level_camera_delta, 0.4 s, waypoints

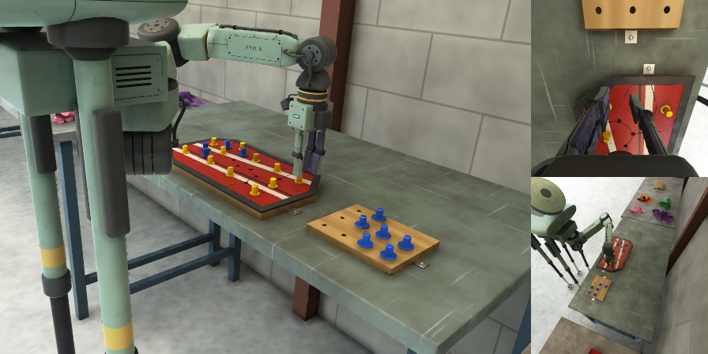R 110 365 984, -1 100 1, -76 0 -65, 32. Base. Camera 446, 2 37 93, 100 -6 0

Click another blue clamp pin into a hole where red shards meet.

R594503363499500499500 B500500500
